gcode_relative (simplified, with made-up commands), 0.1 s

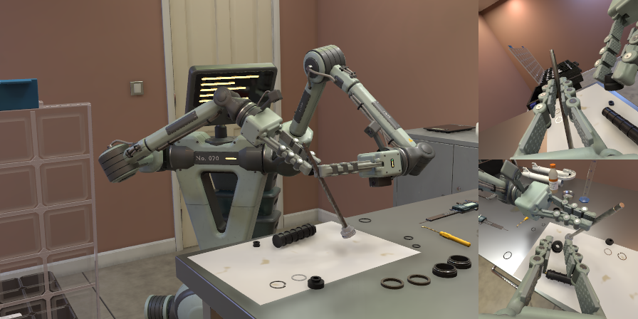R 494 333 176, 25 79 -55, 89 -41 -18, 23. L 568 380 176, 66 -76 1, -74 -64 -21, 9. Camera 1610 503 402, -94 -27 -19, -27 96 -3

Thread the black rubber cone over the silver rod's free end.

T1 G91 G1 X10.6 Y-11.7 Z15.5 A2.5 B0.9 C-2.7 S21.8
T2 G91 G1 X0.0 Y0.0 Z0.0 A0.0 B0.0 C0.0 S0.0
